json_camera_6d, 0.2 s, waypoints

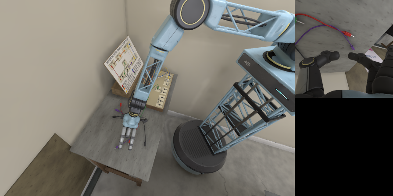R -141 227 884, -33 75 57, 5 62 -79, 23, tips 0 -24 158, 30 124 157, 0 22 160, -30 125 157. Base. Camera 1732, 6 -61 -79
{"arm": {"position": [-0.141, 0.227, 0.884], "rotation": [0.943, 0.231, 0.241, 0.051, 0.615, -0.787], "gripper": 0.023, "thumb": [0.000, -0.024, 0.158], "index": [0.030, 0.124, 0.157], "middle": [0.000, 0.022, 0.160], "ring": [-0.030, 0.125, 0.157]}, "base": [0.000, 0.000, 0.000]}

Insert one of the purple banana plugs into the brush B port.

{"arm": {"position": [-0.169, 0.261, 0.871], "rotation": [0.875, 0.074, 0.478, 0.323, 0.646, -0.692], "gripper": 0.023, "thumb": [0.000, -0.025, 0.158], "index": [0.030, 0.124, 0.157], "middle": [0.000, 0.022, 0.160], "ring": [-0.030, 0.124, 0.157]}, "base": [0.000, 0.000, 0.000]}
